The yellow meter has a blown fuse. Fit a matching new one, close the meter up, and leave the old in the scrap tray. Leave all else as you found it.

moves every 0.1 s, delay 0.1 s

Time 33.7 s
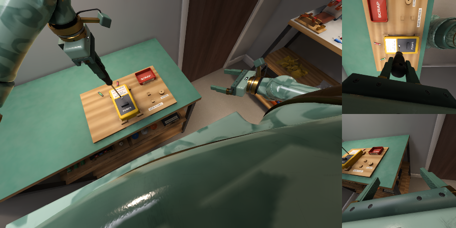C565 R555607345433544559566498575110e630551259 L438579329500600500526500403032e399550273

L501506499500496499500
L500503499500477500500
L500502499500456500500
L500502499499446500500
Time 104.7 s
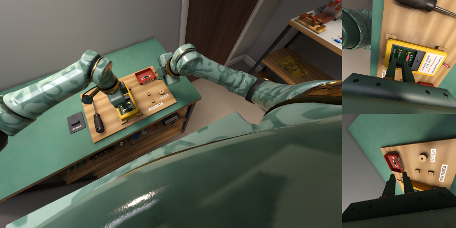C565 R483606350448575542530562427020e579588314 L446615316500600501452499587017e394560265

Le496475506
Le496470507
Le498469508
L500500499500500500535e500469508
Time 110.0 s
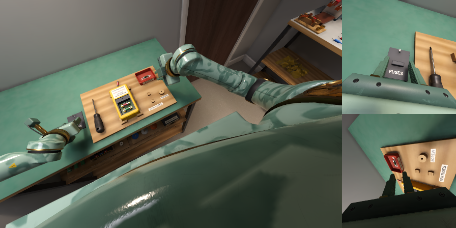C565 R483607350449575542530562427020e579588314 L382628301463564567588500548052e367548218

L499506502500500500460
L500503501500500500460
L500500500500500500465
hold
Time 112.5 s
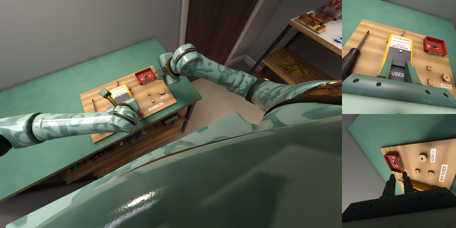C565 R483606350448575542530562427020e579588314 L443616321463564567588500548035e396563265

hold
L500500499
L500500499500499500500
hold
L500499498
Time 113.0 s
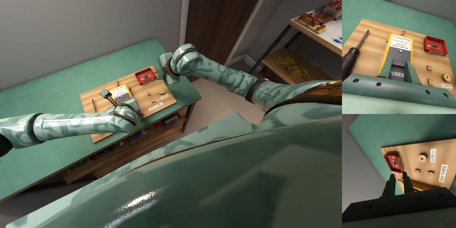C565 R483606350448575542530562427020e579588314 L443616321463564567587500549035e396563265

L500501499501500500500
L500503500
L501503500501500500500
L501503500
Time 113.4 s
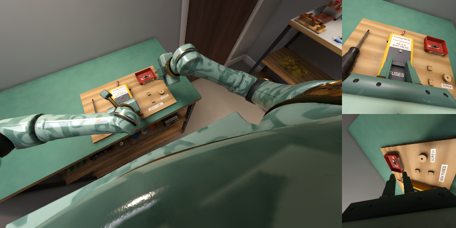C565 R483606350449575542530562427020e579588314 L443617321463564567587500549035e396564265

L500502499
L499502498
L499502497
L499502497498500501500
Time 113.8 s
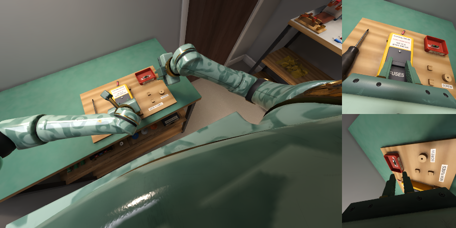C565 R483606350448575542530562427020e579588314 L443617321463563568587499549035e396564265

L499503498498501501500
L500503499
L500501501
L501502501
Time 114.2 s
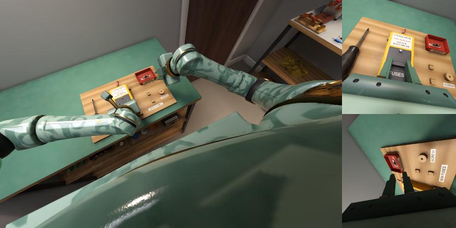C566 R483606350449575542530562427020e579588314 L443618320463564567588500548035e396564265

hold
L500503500
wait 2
L500503499499500500527
hold
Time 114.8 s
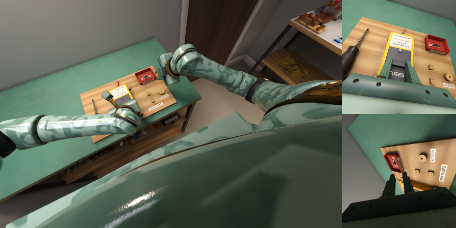C565 R483606350448575542530562427020e579588314 L443618321463564567588500548035e396564265

hold
hold
L500497500
L500492500
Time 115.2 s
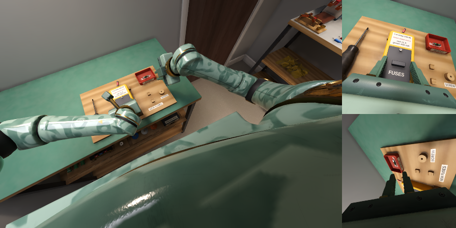C565 R483606350448575542530562427020e579588314 L443619320463564567588500548062e396565265

L499486499501500500500
L497480497
L490479492503500501500
L480485483506500503500
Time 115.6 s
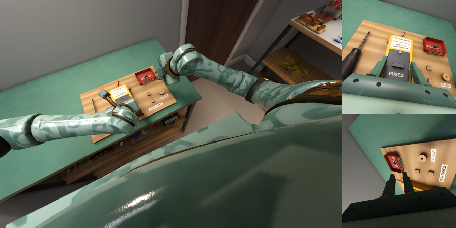C565 R483606350448575542530562427020e579588314 L442613320463564567588500548062e395562265

L471491475509501505500e476496475
L464498469510501506500e473496468
L463503468510501506488e475497465
L467509471510500505500e480500468
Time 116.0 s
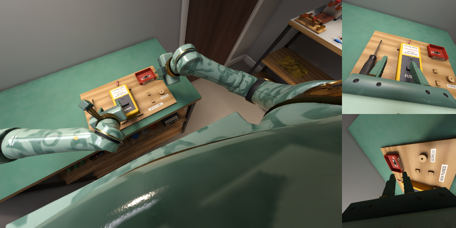C565 R483606350448575542530562427020e579588314 L430609310460553575588500547062e384560254

L473514476509500505500
L477518479507501504500e490508473
L482517484505501503500e493510475
L488513489503500502500e496509481
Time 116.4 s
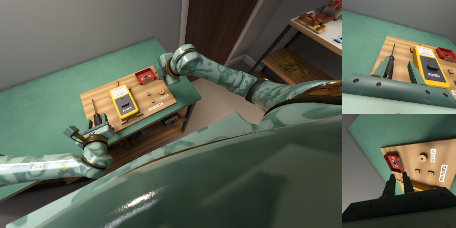C566 R483606350448575542530562427020e579588314 L418615299458540582589499546050e377561241

L494507494e499505490
L498503497
hold
hold
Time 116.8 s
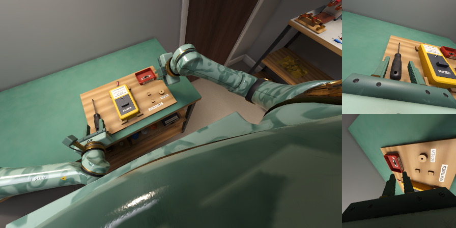C565 R483606350448575542530562427020e579588314 L414619296457537583589500546050e376564236

hold
L499505503502500501500e502507497
L497511506503500502500e504512496
L496515508503500502500e506512500
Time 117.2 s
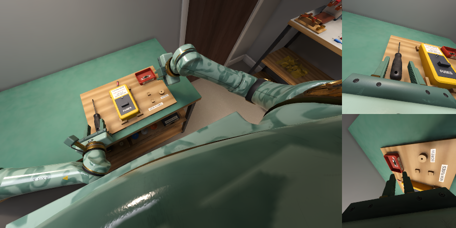C565 R483606350448575542530562427020e579588314 L414621297457535583589500546050e377565236

L495517509503500502500e506509504
L496514507e505506505
L498509504e503502504
L499504502
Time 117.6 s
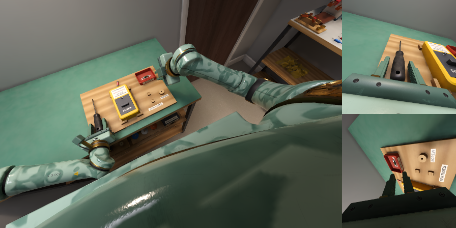C566 R483606350449575542530562427020e579588314 L412627300456531584589500546050e379569236

L500501500
hold
L501500499500500500460
L500499500500500500460
L500499500500500500460
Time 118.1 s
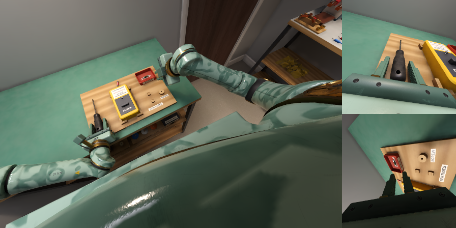C565 R483607350449575542530562427020e579588314 L412628301456531584589500546042e379570237

L500499500500500500490
L500499499500500500490
L500499500500500500490
hold
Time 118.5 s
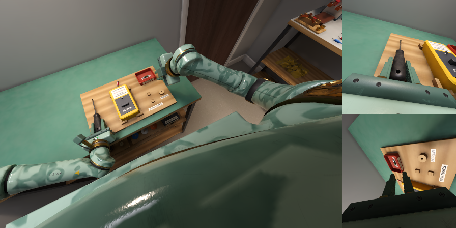C565 R483607350448575542530562427020e579588314 L412628301456531584589500546033e379569237

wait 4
L501492499498500499500
L502483499496499497500
L504472501494499495500
L506463502492498492500e489475499
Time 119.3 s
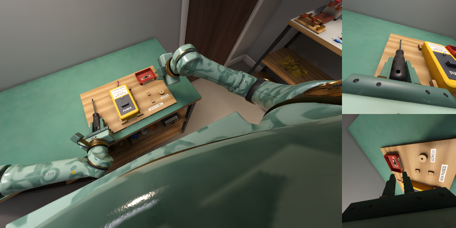C565 R483607350448575542530562427020e579588314 L412625300456535583588500547033e378567236

L510462504492495487500e492478502
L515464506494492482500e496485505
L518468507496490478500
L519471507496489476500
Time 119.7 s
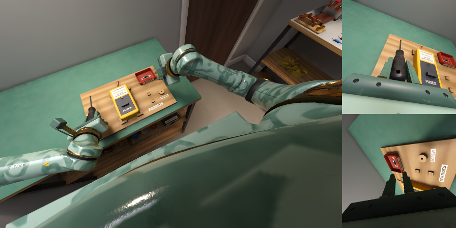C565 R483607350449575542530562427020e579588314 L417609302460553575584488553033e374558237

L517472507496488476500
L515473508496487476500
L513473509497487475500
L510474508497487475500
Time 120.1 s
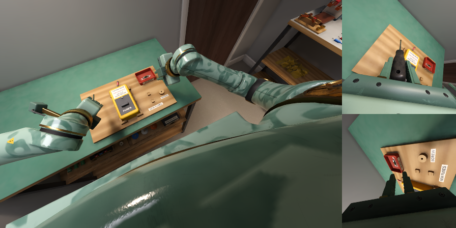C565 R483607350448575542530562427020e579588314 L424596305470571564564465568033e374553241

L508476507496488475500e495479498
L508478508496488476500
L509480510495485477500
L511483511494483480500
